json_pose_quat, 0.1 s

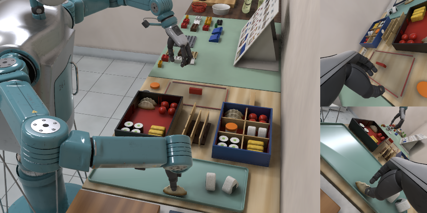R 536 -331 844, 0 0 -100, 10 100 0, 6, tips 15 31 125, 15 62 126, 6 44 74. L 529 259 911, 0 0 -100, -77 64 0, 40, tips 15 -20 124, 21 -74 125, 4 -74 125. Base. Camera 550 -1079 1590, -6 83 -55, 100 6 -1
{"right": {"position": [0.536, -0.331, 0.844], "rotation": [0.001, -0.050, -0.999, 0.002], "gripper": 0.006, "thumb": [0.015, 0.031, 0.125], "index": [0.015, 0.062, 0.126], "middle": [0.006, 0.044, 0.074]}, "left": {"position": [0.529, 0.259, 0.911], "rotation": [0.002, 0.423, -0.906, 0.001], "gripper": 0.040, "thumb": [0.015, -0.020, 0.124], "index": [0.021, -0.074, 0.125], "middle": [0.004, -0.074, 0.125]}, "base": [0.000, 0.000, 0.000]}

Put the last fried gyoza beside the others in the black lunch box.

{"right": {"position": [0.536, -0.332, 0.837], "rotation": [0.000, -0.050, -0.999, 0.002], "gripper": 0.007}, "left": {"thumb": [0.015, -0.019, 0.124]}}
